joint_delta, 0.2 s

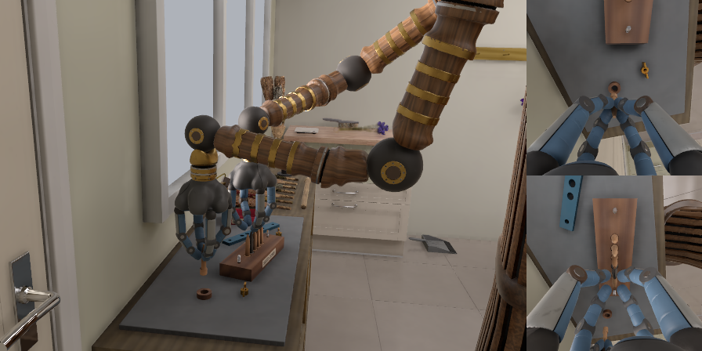R joints 17 55 -100 79 56 -75 -68, 608 53 132, 0 0 -100, -75 66 0, 24, tips 0 -22 178, 21 0 178, 0 21 178, -21 0 178. L joints -23 12 31 90 -6 -100 39, 622 273 128, 0 -1 -100, -67 -74 1, 8, tips 0 13 179, 13 0 179, 0 -14 179, -14 0 179. Torso joints 696. Base. Camera 67 1138 568, 41 -88 -24, -90 -43 3

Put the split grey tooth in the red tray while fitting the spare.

R494498492486502514499502t500500500i501500501m500501501r499500501 L500500500499500501500492t499494496i494499497m498510494r510499495 T501 B500500500
